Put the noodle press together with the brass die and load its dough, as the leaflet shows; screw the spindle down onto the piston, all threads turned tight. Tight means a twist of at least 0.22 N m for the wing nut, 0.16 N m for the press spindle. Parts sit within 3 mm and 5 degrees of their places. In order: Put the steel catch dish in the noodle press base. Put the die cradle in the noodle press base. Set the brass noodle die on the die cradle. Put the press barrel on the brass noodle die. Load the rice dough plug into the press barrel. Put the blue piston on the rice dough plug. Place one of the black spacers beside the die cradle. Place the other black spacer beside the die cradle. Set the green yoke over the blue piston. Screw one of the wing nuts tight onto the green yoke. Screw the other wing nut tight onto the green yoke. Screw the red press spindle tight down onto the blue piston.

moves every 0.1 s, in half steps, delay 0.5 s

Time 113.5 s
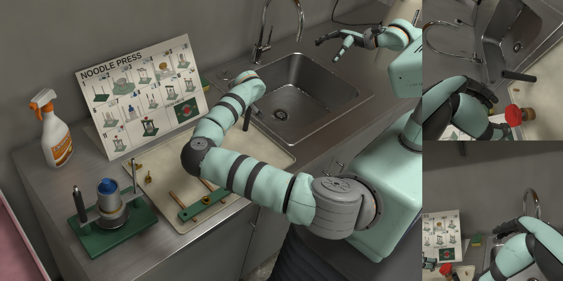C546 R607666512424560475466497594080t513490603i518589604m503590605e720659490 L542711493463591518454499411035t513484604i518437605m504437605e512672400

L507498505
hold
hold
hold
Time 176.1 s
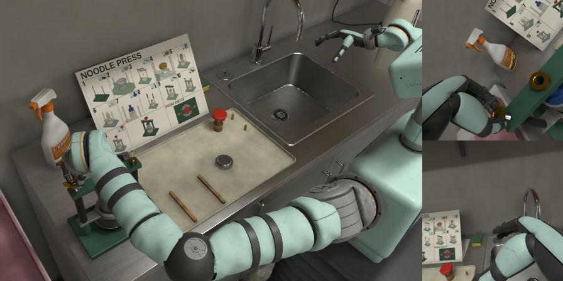C546 R607666512424560475466497594080t513490603i518589604m503590605e720659490 L438692394490599489565498424014t513475604i517450605m504447605e507657328

L504502497500538500500
L504498497500566500500i500504499
L504498497500550500500i500505499
L502498498
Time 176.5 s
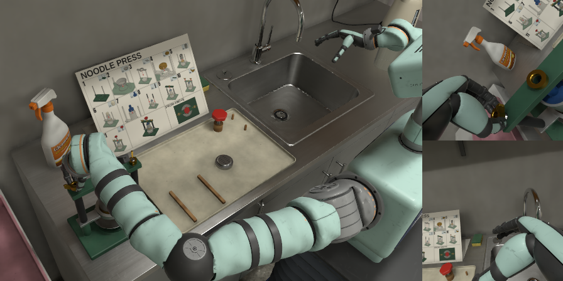C546 R607666512424560475466497594080t513490603i518589604m503590605e720659490 L438694394490599489565498424014t512475604i518450605m504447605e507658328

Lt498494498
Lt498496499i499502499m500502499
L500498498502500500500t498498499i500501499m500501499
L498494498507500494500t500499500i500501500m500501500
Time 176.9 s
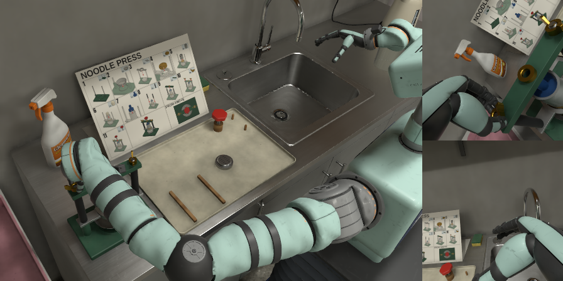C546 R607666512424560475466497594080t513490603i518589604m503590605e720659490 L439695394487599492542498409013t514474604i518450605m504448605e506660328

L494488499512500487500t501500500i501500500m500499500
L492486500515500485500t500501500i500499500
L490486502516500487500t499501500i500498500m500497500
L484486503515498495500t498500499i500497500m500497500
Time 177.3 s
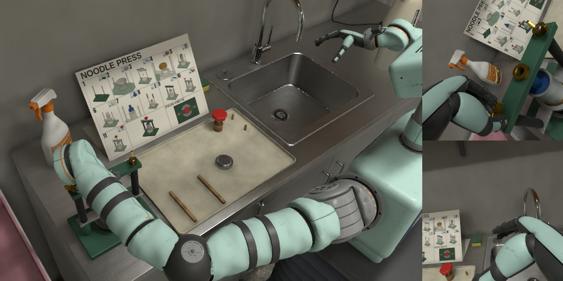C546 R607666512424560475466497594080t513490603i518589604m503590605e720659490 L439695394487599493535498406012t514474604i518451605m503448605e506661329

L476490505513494501500t497502499i500492500m500494500
L469494508509490504500t495506499i500487500m500489500
L465498517507488505500t495512499i499484500m500487500
L471500526505488503500t494512499
